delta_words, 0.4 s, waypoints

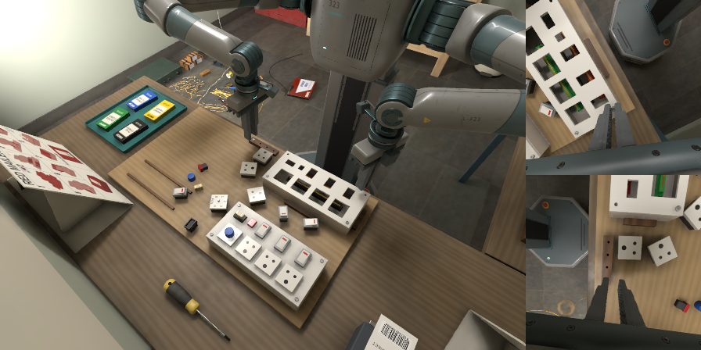R -58 655 686, -1 100 -1, -67 -1 -74, 19. L 252 626 455, 0 100 1, 86 0 52, 7. Base. Camera 727, -2 79 62, 100 3 0

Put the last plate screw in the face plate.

R right 8 down 14 away 12 ccw 4 L right 16 down 14 near 12 ccw 7 close 7 B500500500
